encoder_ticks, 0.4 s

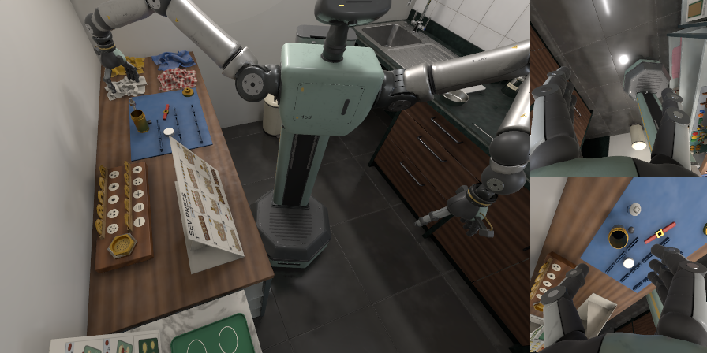R joints 25 134 -120 67 -5 62 -90, -154 -818 1048, 0 1 -100, -91 42 0, 91, tips 0 -55 145, 23 54 147, 0 54 147, -23 53 147. L joints -23 131 17 121 -59 25 -127, 433 370 1017, 0 0 -100, 0 -100 0, 126, tips 0 76 145, 23 -74 147, 0 -74 147, -23 -74 147. Torso joints 716. Base. Camera 822 -192 1706, -61 1 -79, -4 100 4
2336,3570,683,2807,1991,2755,1027,91,0,-55,145,23,54,147,0,54,147,-23,53,147,1783,3541,2241,3427,1375,2336,603,126,0,76,145,23,-74,147,0,-74,147,-23,-74,147,716,0,0,2048

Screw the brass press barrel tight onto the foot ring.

2352,3554,672,2813,1991,2729,1028,91,0,-56,145,23,54,147,0,54,147,-23,54,147,1783,3541,2241,3427,1375,2336,604,126,0,76,145,23,-74,147,0,-74,147,-23,-74,147,716,0,0,2048
